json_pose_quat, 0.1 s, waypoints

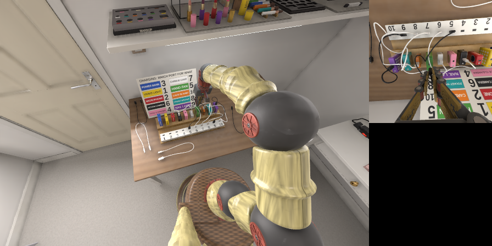R 587 102 178, 20 5 -98, -26 97 0, 10. Base. Camera 43 193 821, 51 0 -86, 1 -100 0
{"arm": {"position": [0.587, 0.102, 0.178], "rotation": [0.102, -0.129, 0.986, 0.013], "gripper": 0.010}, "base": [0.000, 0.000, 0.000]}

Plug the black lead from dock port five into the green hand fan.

{"arm": {"position": [0.588, 0.102, 0.176], "rotation": [0.104, -0.124, 0.987, 0.014], "gripper": 0.001}}
